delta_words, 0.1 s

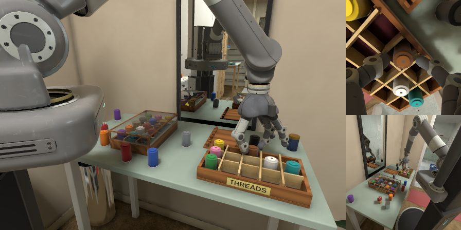R 260 300 566, 4 100 1, 94 -4 35, 44, tips 0 -35 176, 30 110 169, 0 32 178, -30 104 172. Base. Camera 375, 0 32 95, 100 1 0

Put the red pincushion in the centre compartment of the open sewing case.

R left 5 up 20 away 2 open 1t500499500i500512490m500501500r500518488 B500500500
